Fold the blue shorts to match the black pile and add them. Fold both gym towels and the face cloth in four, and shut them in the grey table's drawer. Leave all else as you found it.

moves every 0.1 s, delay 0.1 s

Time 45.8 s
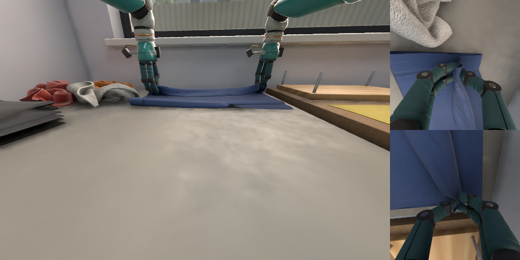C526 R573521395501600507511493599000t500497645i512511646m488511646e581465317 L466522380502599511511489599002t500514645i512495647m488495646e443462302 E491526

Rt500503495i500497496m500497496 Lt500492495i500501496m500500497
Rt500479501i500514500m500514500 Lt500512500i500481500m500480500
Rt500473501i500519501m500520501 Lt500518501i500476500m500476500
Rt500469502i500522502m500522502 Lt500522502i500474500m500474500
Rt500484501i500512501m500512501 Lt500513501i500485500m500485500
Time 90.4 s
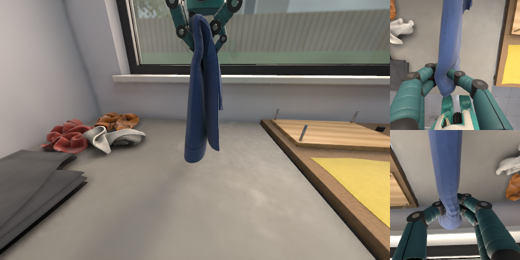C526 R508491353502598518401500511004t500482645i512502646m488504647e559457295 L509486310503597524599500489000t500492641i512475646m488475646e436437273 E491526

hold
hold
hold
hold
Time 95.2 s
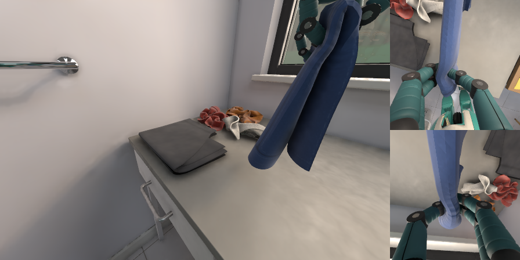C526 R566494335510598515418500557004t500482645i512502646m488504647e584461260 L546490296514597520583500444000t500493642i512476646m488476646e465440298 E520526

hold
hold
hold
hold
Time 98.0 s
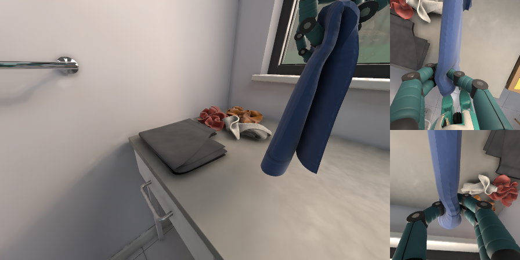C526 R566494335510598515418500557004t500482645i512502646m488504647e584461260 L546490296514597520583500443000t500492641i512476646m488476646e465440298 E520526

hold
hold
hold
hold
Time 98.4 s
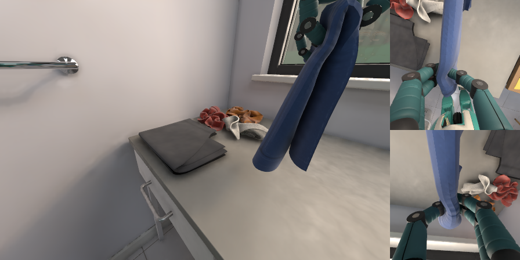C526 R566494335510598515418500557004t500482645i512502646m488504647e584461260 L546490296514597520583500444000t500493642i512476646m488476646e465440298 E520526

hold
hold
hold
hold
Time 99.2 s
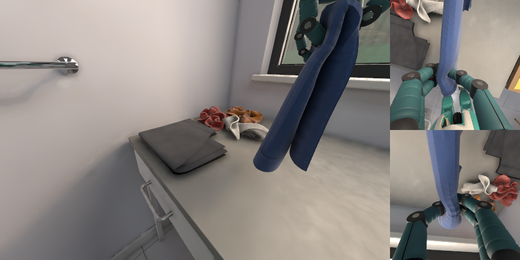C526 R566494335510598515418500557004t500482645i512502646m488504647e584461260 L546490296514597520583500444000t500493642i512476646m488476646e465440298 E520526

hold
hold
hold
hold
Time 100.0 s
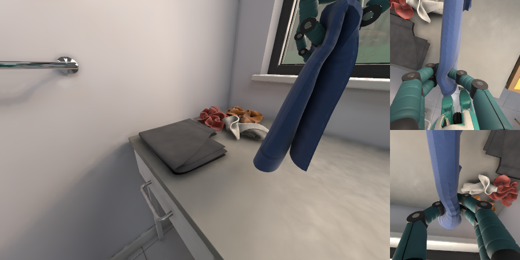C526 R566494335510598515418500557004t500482645i512502646m488504647e584461260 L546490296514597520583500444000t500493642i512476646m488476646e465440298 E520526

hold
hold
hold
hold
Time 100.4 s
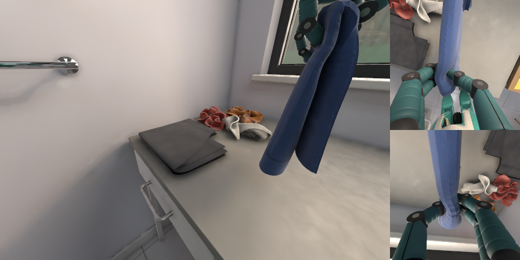C526 R566494335510598515418500557004t500482645i512502646m488504647e584461260 L546490296514597520583500443000t500492641i512475646m488476646e465440298 E520526

hold
hold
hold
hold
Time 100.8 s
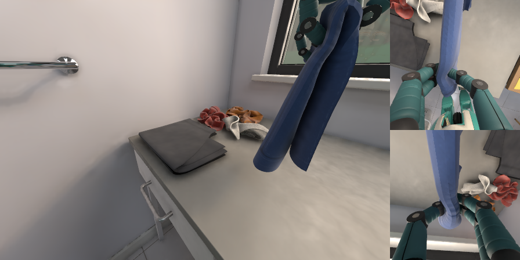C526 R566494335510598515418500557004t500482645i512502646m488504647e584461260 L546490296514597520583500444000t500493642i512476646m488476646e465440298 E520526

hold
hold
hold
hold
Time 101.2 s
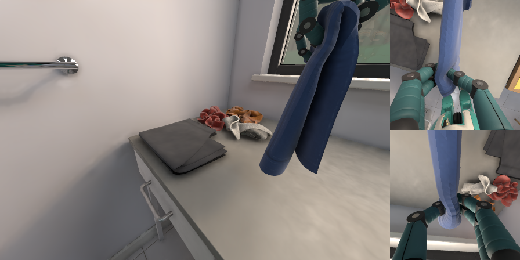C526 R566494335510598515418500557004t500482645i512502646m488504647e584461260 L546490296514597520583500443000t500492641i512475646m488476646e465440298 E520526

hold
R499499501501502500500 L496499503501502500500
R498498502502505500500 L492498506501504501500
R496497504503507500500 L487497511502506501500
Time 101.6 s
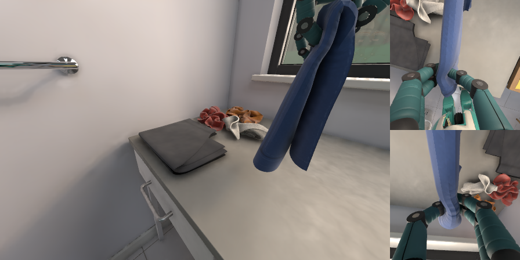C526 R566494335510598515419499559004t500482645i512502646m488504647e584461260 L545489297514597520581501442000t500493642i512476646m488476646e464440298 E520526

R494496505504509501500 L483497514503508501500
R493495507506512502500 L479497518503510502500
R493495508506514502500 L477496521503511502500
R493496508506515502500 L476496524504512502500
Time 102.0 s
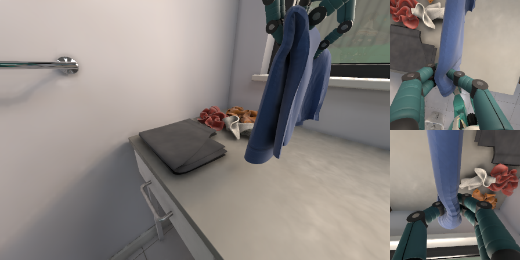C526 R564492338511597520429493571004t500482645i512502646m488504647e583461260 L538488304514597522573505432000t500492641i512476646m488476646e456440301 E520526

R492496508506515502500 L476497524504512502500
R492496508506514503500 L477498524504512503500
R492497509506514504500 L477497525505512503500
R493498509506514504500 L478498525505512503500
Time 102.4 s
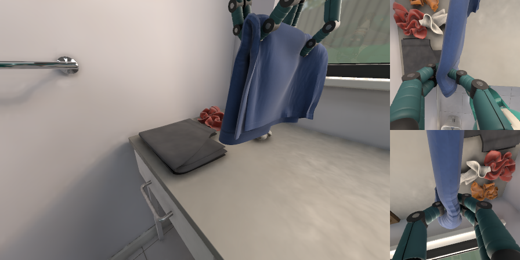C526 R560490341512596526447484583004t500482645i512502646m488504647e580461261 L528487315515596525559511420000t500493642i512476646m488476646e445441303 E520526

R492499508506514504500 L478499525504512503500
R492499508506514505500 L479500526504511503500
R491499507506514505500 L480499527505511503500
R491500507506514505500 L481500528506511504500
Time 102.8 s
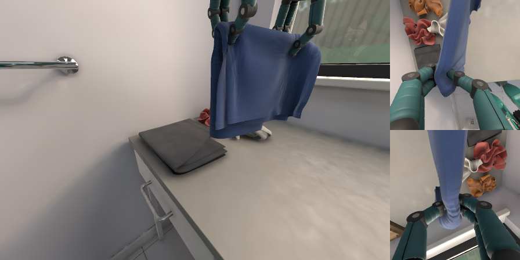C526 R556490345511594531467474591004t500482645i512503646m488504647e578461262 L519487326516595528544519412000t500492641i512476646m488476646e436443304 E520526

R490500506507514505500 L482500529506511504500
R489500505507514506500 L483500529506511504500
R489500506507514506500 L484500529506511503500
R489500506507514506500 L485501529506511503500
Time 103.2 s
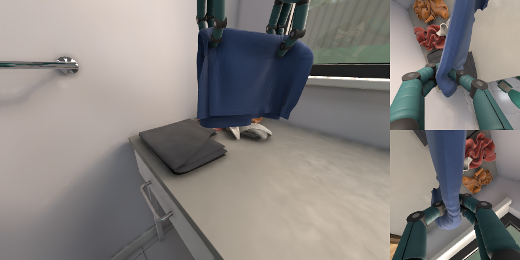C526 R552490348511592538489463592004t500482645i512503646m488504647e577463263 L511487339516593534527529408000t500493642i512477646m488477646e430444304 E520526

R488500506507513505500 L485501530506511504500
R488500507507513505500 L486501530506510504500
R488500507506514506500 L487501530506510504500
R488500508506514506500 L487501530506511504500
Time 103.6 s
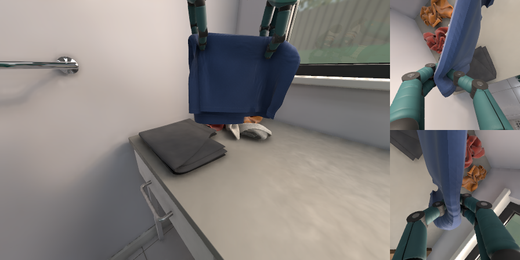C526 R547490351512589545510454588004t500483645i512503646m488504647e574466264 L505488352517591539510538408000t500492641i512476646m488476646e426446304 E520526

R487500510506513506500 L487502531506511504500
R487501511506513506500e489499503 L488503532505510503500
R487503511506513506500 L490504532505510503500
R488505511506513507500 L493505532505510504500
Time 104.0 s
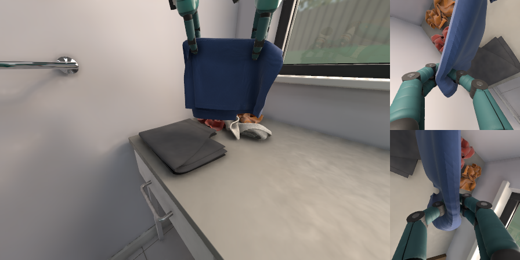C526 R541490355513586550532449580004t500483645i512503646m488504647e570466265 L500489365518588543493545411000t500493642i512477645m488477646e424449304 E520526

R488506511506513507500 L494507532506510504500
R488507512506513508500 L496508532506510504500
R487508512506512508500 L497509532505509504500
R488510513505512508500 L498509532505509504500
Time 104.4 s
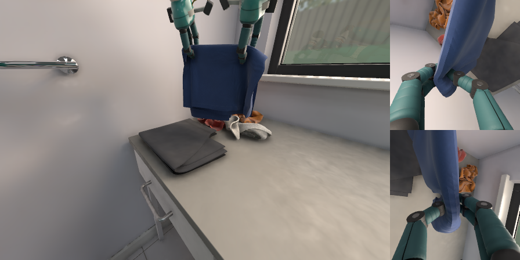C526 R535493360514583554552447567003t500483645i512503646m488503647e563468267 L498492379520586547477551417000t500492641i512476646m488476646e427452305 E520526

R488510513505511507500 L499510531505509504500
R489508512505510507500 L500509528504508503500
R490507510504509506500 L501507524504506503500
R493505507503506504500 L501505518503505502500
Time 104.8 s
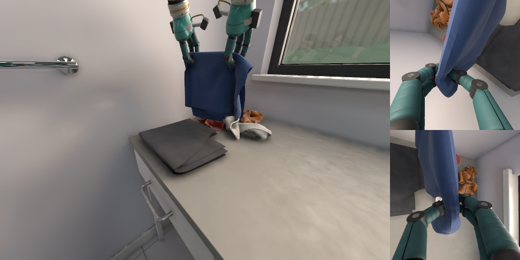C526 R530497366514581558567450554003t500483645i512503646m488503647e556469268 L497496392521584549465554423000t500493642i512477645m488477646e435456307 E520526

R495503505503504503500 L501503513503503502500
L500502507502501501500
R499500500
L499499500500500500500
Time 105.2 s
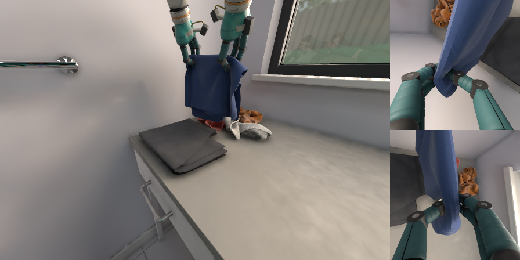C526 R528499368514579559572451549003t500483645i512503646m488503647e552469268 L498497397521583551460555427000t500492641i512476646m488476646e441457307 E520526

hold
hold
hold
L500500500
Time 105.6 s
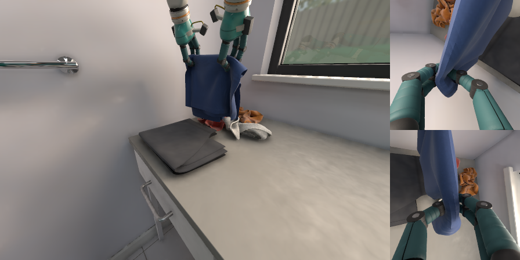C526 R528499368514579559572451549003t500483645i512503646m488503647e552469268 L498497397521583551460555426000t500493642i512477645m488477646e441457307 E520526

hold
hold
hold
hold
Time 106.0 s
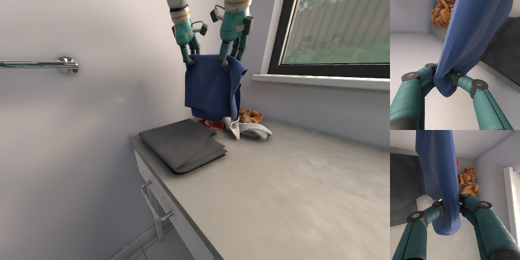C526 R528499368514579559572451549003t500483645i512503646m488503647e552469268 L498497397521583551460555426000t500492641i512476646m488476646e441457307 E520526

hold
hold
hold
hold
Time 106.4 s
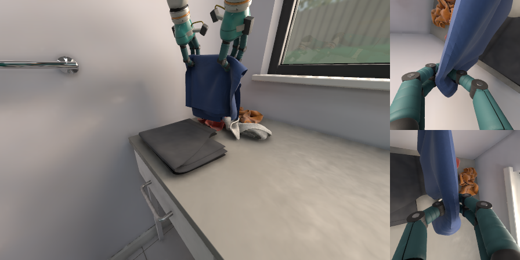C526 R528499368514579559572451549003t500483645i512503646m488503647e552469268 L498497397521583551460555426000t500493642i512477645m488477646e441457307 E520526

hold
hold
hold
hold
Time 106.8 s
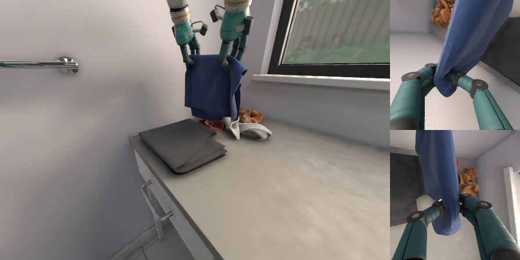C526 R528499368514579559572451549003t500483645i512503646m488503647e552469268 L498497397521583551460555426000t500492641i512476646m488476646e441457307 E520526

hold
hold
hold
hold
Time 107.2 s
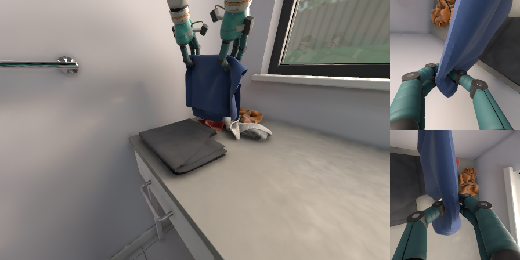C526 R528499368514579559572451549003t500483645i512503646m488503647e552469268 L498497397521583551460555426000t500493642i512477645m488477646e441457307 E520526

hold
hold
hold
hold
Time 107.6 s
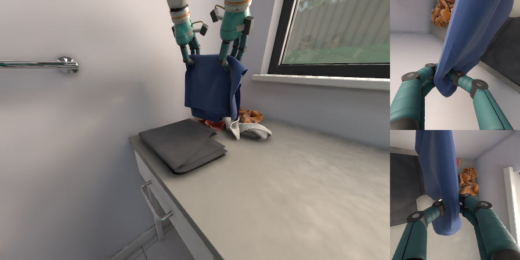C526 R528499368514579559572451549003t500483645i512503646m488503647e552469268 L498497397521583551460555426000t500492641i512476646m488476646e441457307 E520526

hold
hold
hold
hold
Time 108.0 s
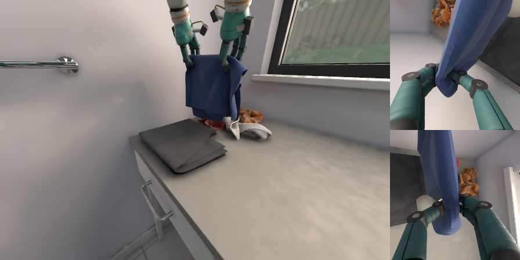C526 R528499368514579559572451549003t500483645i512503646m488503647e552469268 L498497397521583551460555426000t500493642i512477645m488477646e441457307 E520526

hold
hold
hold
hold
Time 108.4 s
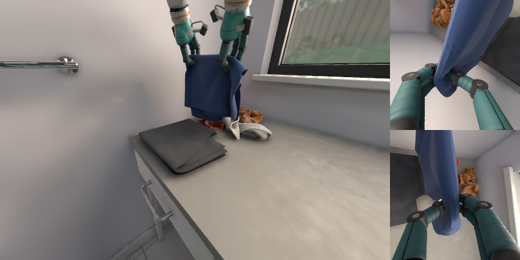C526 R528499368514579559572451549003t500483645i512503646m488503647e552469268 L498497397521583551460555426000t500492641i512476646m488476646e441457307 E520526

hold
hold
hold
hold
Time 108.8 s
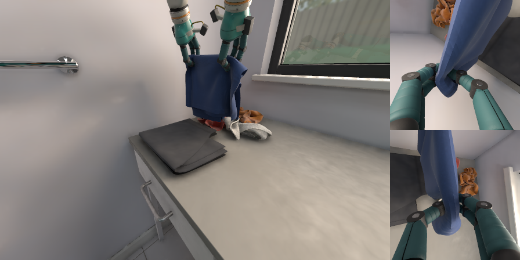C526 R528499368514579559572451549003t500483645i512503646m488503647e552469268 L498497397521583551460555426000t500493642i512477645m488477646e441457307 E520526

hold
hold
hold
hold
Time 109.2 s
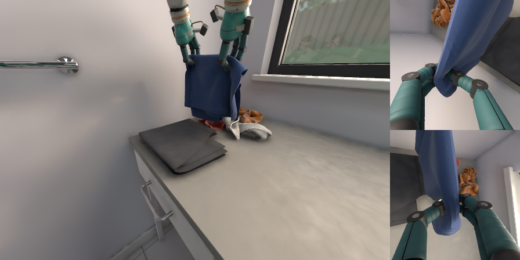C526 R528499368514579559572451549003t500483645i512503646m488503647e552469268 L498497397521583551460555426000t500492641i512476646m488476646e441457307 E520526

hold
hold
hold
hold
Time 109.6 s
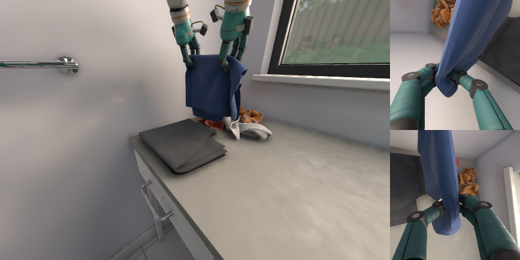C526 R528499368514579559572451549003t500483645i512503646m488503647e552469268 L498497397521583551460555426000t500493642i512477645m488477646e441457307 E520526

hold
hold
hold
hold
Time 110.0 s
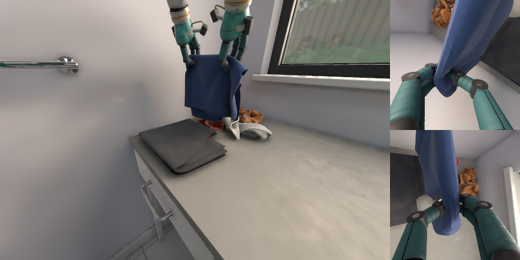C526 R528499368514579559572451549003t500483645i512503646m488503647e552469268 L498497397521583551460555426000t500492641i512476646m488476646e441457307 E520526

R503500499500501501500 L502500500 B500500501
R506500498 L507500499500501500500 B501500504
R510499495500502500500 L512499498500502500500 B502500508
R515499494500503500500 L517499497500503500500 B503501512
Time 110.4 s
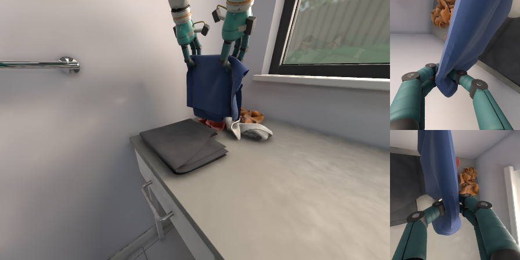C526 R529499367515580559573451548003t500483645i512503646m488503647e552470267 L499497396522583550460555427000t500493642i512477645m488477646e441458307 E520526

R518500492500503500500 L521500496500503500500 B503501516
R520500491500504500500 L524500495500503500500 B503501518
R522499489500504500500 L526500494501504500500 B504501520
R524499488500504500500 L528499492501504500500 B504501521
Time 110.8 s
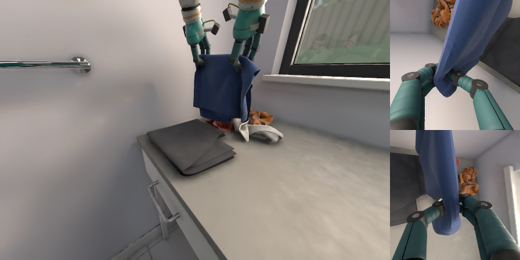C526 R537498363517580558574451545003t500483645i512503646m488503647e562472266 L508497394524584550457555428000t500492641i512476646m488476646e450457305 E520526

R523500488500504500500e525505494 L528500493500504500500 B504501521
R522500488500504501500e524504494 L527500493500504500500 B504501521
R520499488500504501500e520505494 L524500492500504500500 B504501519
R517499489500504500500e516505494 L520500493500503500500 B503501516
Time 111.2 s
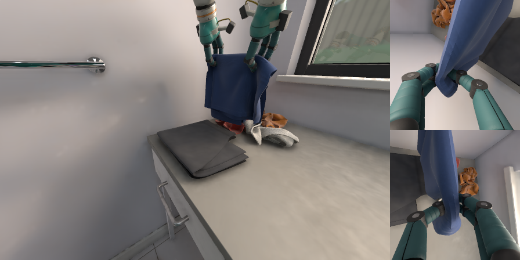C526 R549501360521580557577451540003t500483645i512503646m488503647e572477265 L522499392527583548452555432000t500493642i512477645m488477646e459460306 E520526

R513499492 L516500495500502500500 B502501513
R510500494500502500500 L512499496500502500500 B502500510
R506499496 L507499497 B501500506
hold
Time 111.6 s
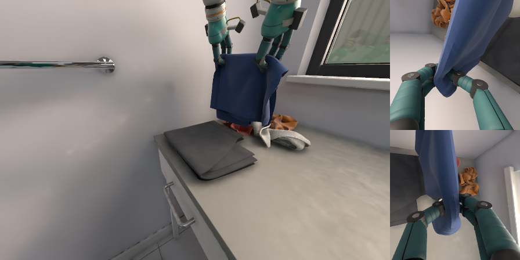C526 R554499357524580556579451537003t500483645i512503646m488503647e576477264 L528498390529583547449555434000t500492641i512476646m488476646e465459305 E520526

hold
hold
R500500500 L500499500
hold
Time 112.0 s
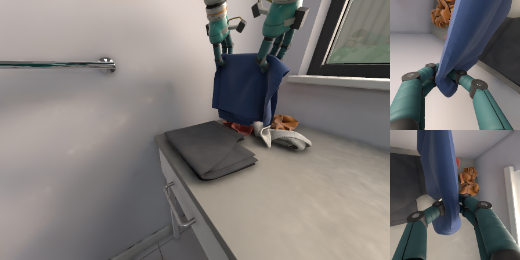C526 R554499357524580555579451536003t500483645i512503646m488503647e577478264 L529498390529583547449555434000t500493642i512477645m488477646e466458304 E520526

hold
hold
hold
hold
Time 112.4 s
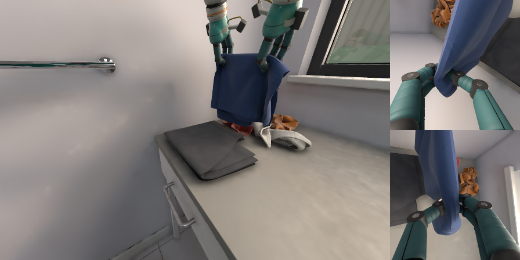C526 R554499357524580555579451537003t500483645i512503646m488503647e576478264 L529498390529583547449555434000t500492641i512476646m488476646e466458304 E520526

L500500500
hold
hold
hold
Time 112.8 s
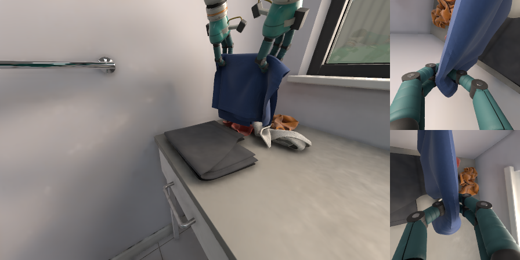C526 R554500357524580555579451537003t500483645i512503646m488503647e576478264 L529498390529583547449555434000t500493642i512477645m488477646e466458304 E520526

hold
hold
hold
R499500499499501498500 L499501499500499499500
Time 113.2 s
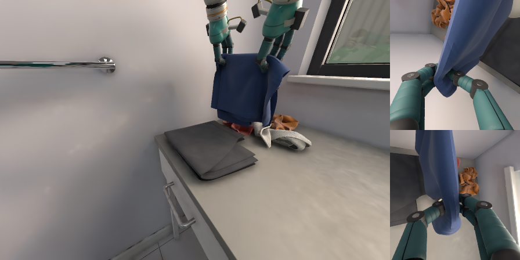C526 R554500357524580555579451537003t500483645i512503646m488503647e576478264 L529498390529583547449555434000t500492641i512476646m488476646e466458304 E520526

R498501499497502496500 L498502499501498498500
R496502499495502494500 L497504499501497498500
R494504499494503493500 L496505499501497497500
R491508498492504491500 L494509497501497497500
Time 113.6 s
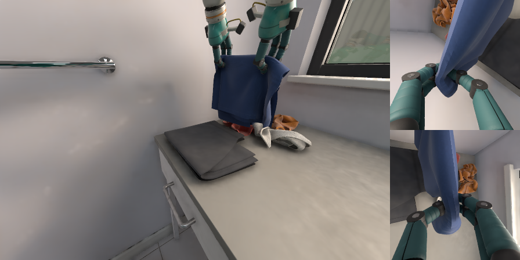C526 R553500356530581550577448538003t500483645i512503646m488503647e573476265 L528499390530582548452557433000t500493642i512477645m488477646e461459306 E520526

R489511496491504491500 L491513495501498498500
R488514494492504492500 L489515494501500499500
R488516494493503494500 L488516493501502501500
R488516494493503496500 L488517493501503502500
